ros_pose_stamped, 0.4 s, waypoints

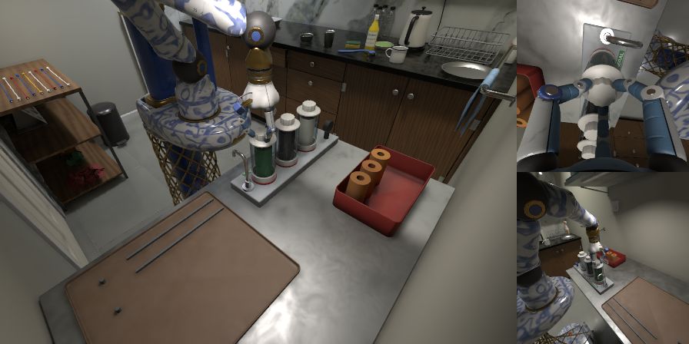R 409 -29 198, 0 0 -100, -94 35 0, 36, tips 0 -26 147, 21 13 146, -22 14 146. Base. Camera 818 -453 582, -53 52 -67, 73 69 -4
pose: {position: {x: 0.4093, y: -0.0294, z: 0.1978}, orientation: {x: -0.570, y: 0.822, z: 0.001, w: 0.001}}
gripper: {position: 0.0358}
thumb: {thumb_x: 0.0000, thumb_y: -0.0264, thumb_z: 0.1465}
index: {index_x: 0.0213, index_y: 0.0133, index_z: 0.1461}
middle: {middle_x: -0.0222, middle_y: 0.0136, middle_z: 0.1463}
base: {forward: 0.0000, left: 0.0000, turn_left: 0.000}

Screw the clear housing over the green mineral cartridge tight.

pose: {position: {x: 0.4084, y: -0.0302, z: 0.1960}, orientation: {x: -0.187, y: 0.982, z: 0.001, w: -0.002}}
gripper: {position: 0.0213}
thumb: {thumb_x: 0.0000, thumb_y: -0.0108, thumb_z: 0.1407}
index: {index_x: 0.0045, index_y: 0.0018, index_z: 0.1378}
middle: {middle_x: -0.0048, middle_y: 0.0020, middle_z: 0.1379}
base: {forward: -0.0002, left: 0.0000, turn_left: 0.000}
